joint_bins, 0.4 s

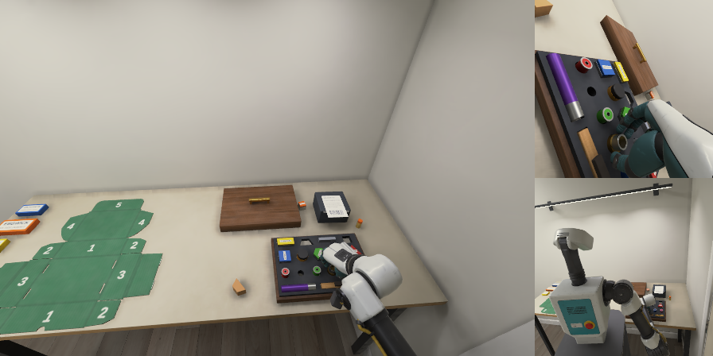R joints -20 24 126 13 -61 -8, 362 -311 55, 14 -21 -97, 94 32 6, 28, tips 15 25 125, 24 68 125, 6 68 125, -10 40 62, -21 39 57. Torso joints 442. Base. Camera 73 -26 706, 75 -19 -63, -25 -97 0

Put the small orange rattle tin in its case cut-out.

131 135 136 131 118 134 73 128 128 128 128 128 128 128 128 128 128 128 130 128 128 130 128 128 128 128
